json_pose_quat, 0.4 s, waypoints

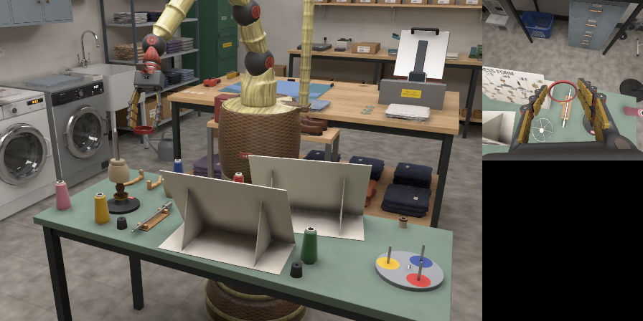R 666 -206 393, 53 10 -84, 16 -99 -2, 67. Base. Camera 1934 559 805, -89 -30 -35, -32 95 1
{"arm": {"position": [0.666, -0.206, 0.393], "rotation": [0.031, -0.957, -0.074, -0.280], "gripper": 0.067}, "base": [0.000, 0.000, 0.000]}

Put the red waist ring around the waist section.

{"arm": {"position": [0.590, -0.339, 0.385], "rotation": [0.010, -0.956, -0.012, -0.292], "gripper": 0.057}}
